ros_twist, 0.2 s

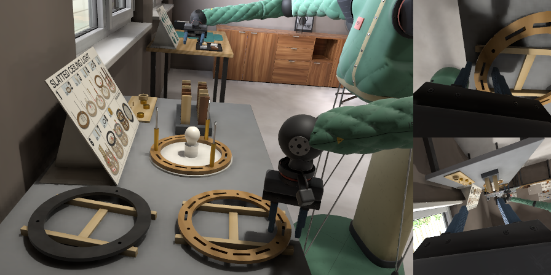R 702 -523 973, 15 89 -42, -99 17 1, 66. L 545 620 791, -1 0 -100, 95 -32 -1, 44. Camera 791 1214 1259, -10 -91 -41, -99 8 8

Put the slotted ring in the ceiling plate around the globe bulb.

right_twist: {linear: {x: -0.002, y: -0.001, z: 0.001}, angular: {x: 0.00, y: 0.00, z: 0.00}}
right_gripper: {position: 0.066}
left_twist: {linear: {x: -0.002, y: 0.000, z: -0.045}, angular: {x: 0.00, y: 0.00, z: 0.00}}
left_gripper: {position: 0.044}
